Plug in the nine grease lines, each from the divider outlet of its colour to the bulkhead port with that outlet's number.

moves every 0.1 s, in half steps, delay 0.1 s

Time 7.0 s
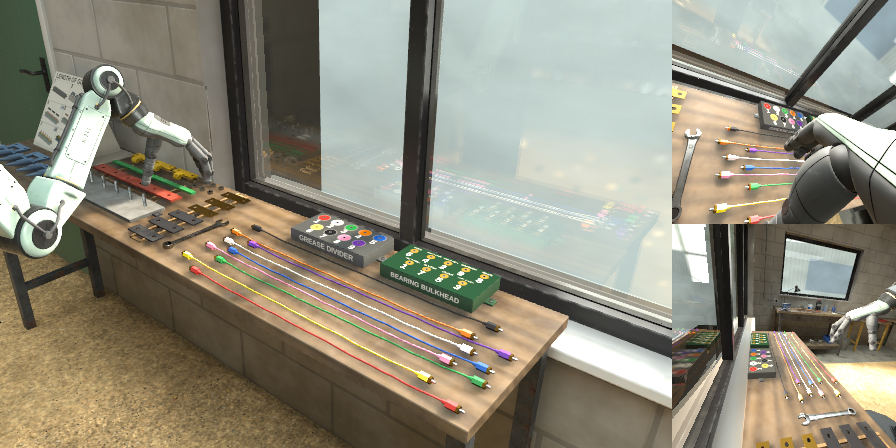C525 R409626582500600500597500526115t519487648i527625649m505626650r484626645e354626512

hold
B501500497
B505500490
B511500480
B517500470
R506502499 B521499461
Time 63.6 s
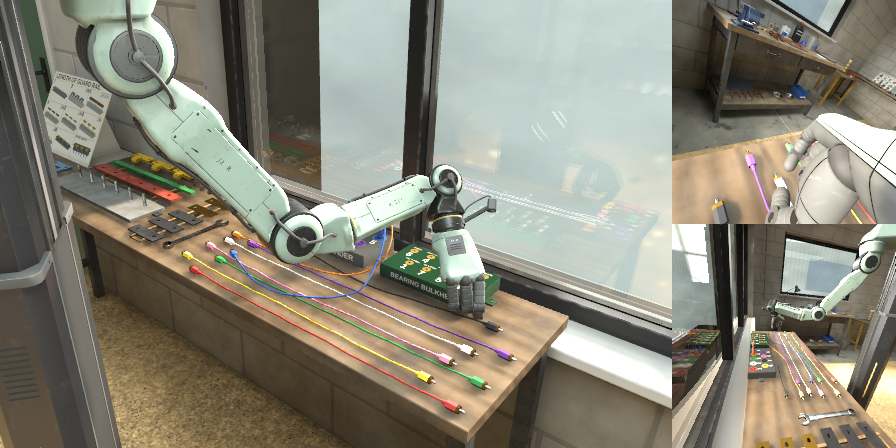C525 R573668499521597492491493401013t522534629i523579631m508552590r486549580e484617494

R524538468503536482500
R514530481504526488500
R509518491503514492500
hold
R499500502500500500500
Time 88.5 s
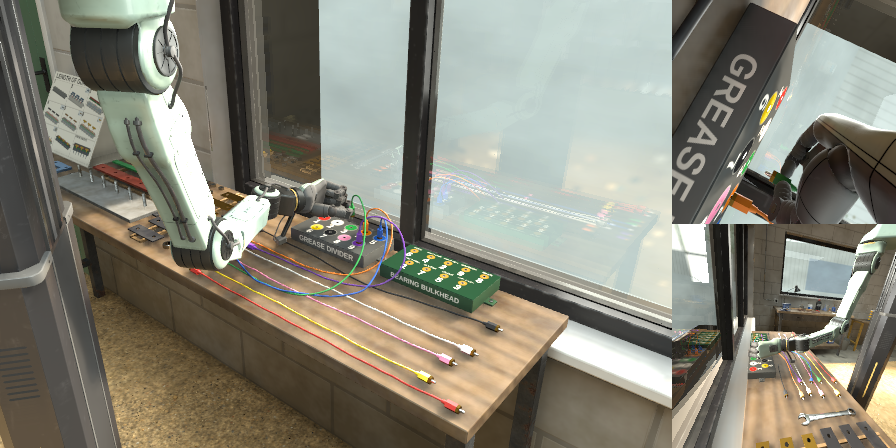C525 R515663615597523499501500600001t523541629i524567632m508555574r486552566e441629503

R500518500499500504500
R500524500498500506500
R500522500
R500520500
R500516500
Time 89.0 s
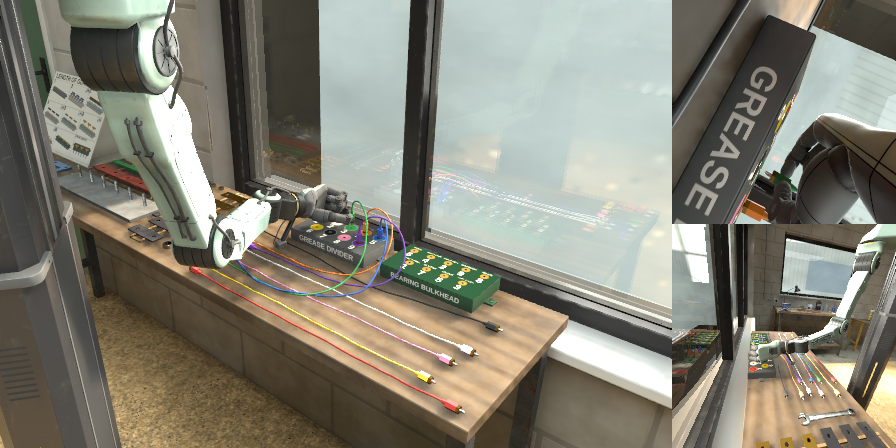C525 R515668615597526499501501600000t523541629i524568632m508554575r486552567e441628504

R500512497
R500512497499500502500
R501514498t502512495i503487492
Rt502514493i503486490
Rt503516492i503484489
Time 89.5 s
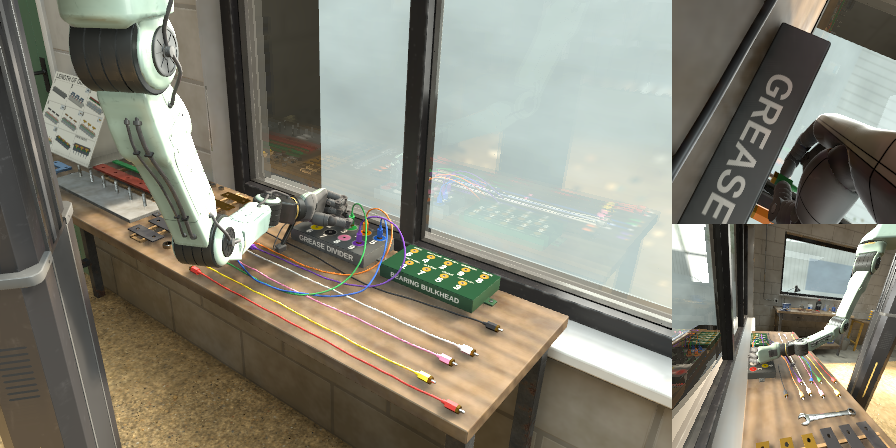C525 R515670615597526499501501600000t523542629i526568632m508554575r486552567e441628505

R500506497t503518491i502482487
Rt504519489i501480485
Rt505520489
hold
Rt505522488i505479485r500499500
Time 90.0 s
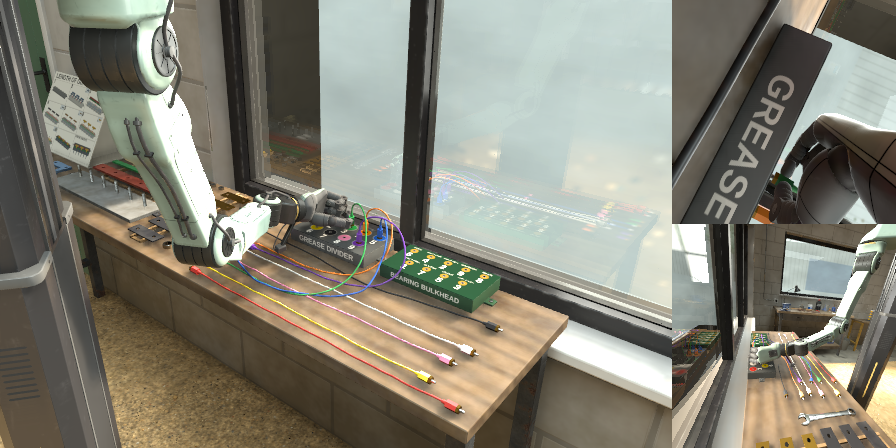C525 R515670615596526499501501600000t522542629i525567631m508554575r486552567e441628505

Rt506530481i507472478
R501506498t506531479i507471476
R501508498
R501510498
R501512498
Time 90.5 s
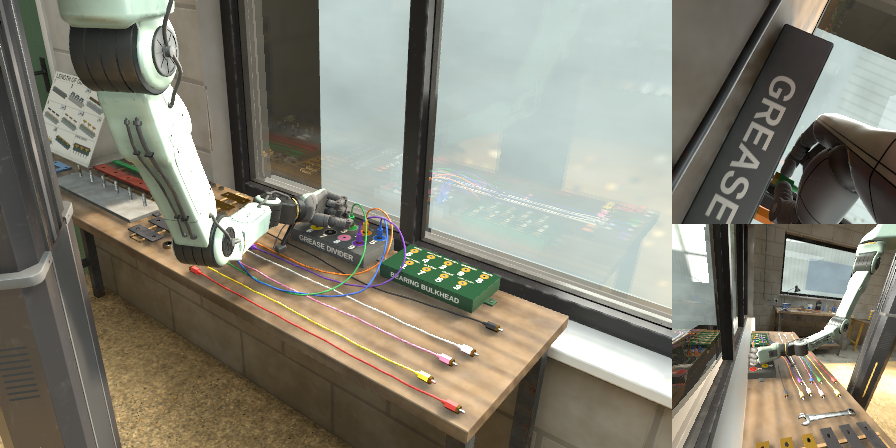C525 R515670615596526499501501600000t522542629i525568631m508554575r486551567e441628505

R501516496
R501518496
R501520496
R501524496
R502526494
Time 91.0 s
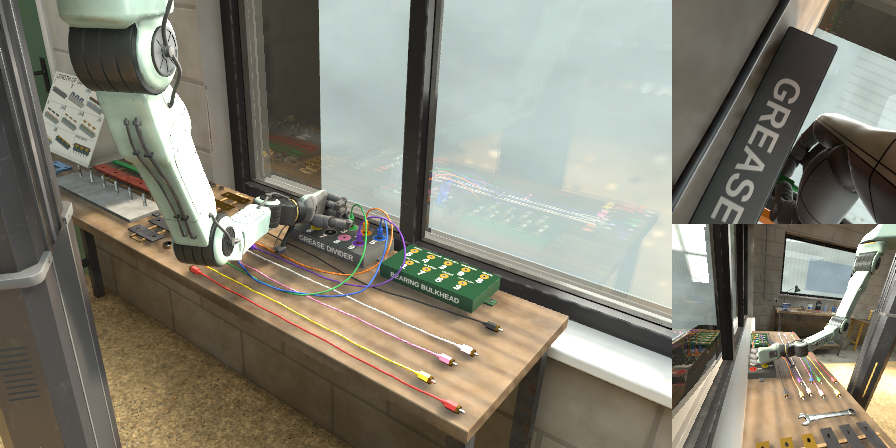C525 R515671615597526499501501600000t521542629i524568631m508554575r486551567e441628505

R502526494t506531478i507470477
R504524495
R502522494
hold
hold
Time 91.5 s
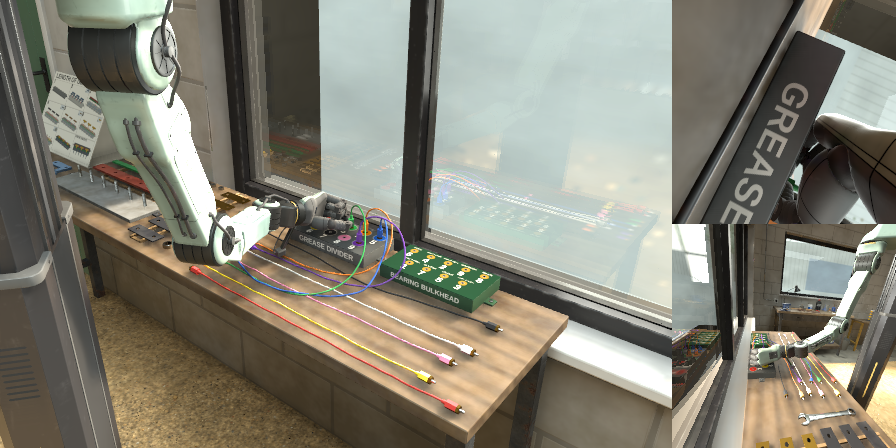C525 R515672615597526499501500600000t521543629i524568632m508554575r486551567e441628505

R502512497
R501504498
R501498498
R500496500
Rt506529479i507471477
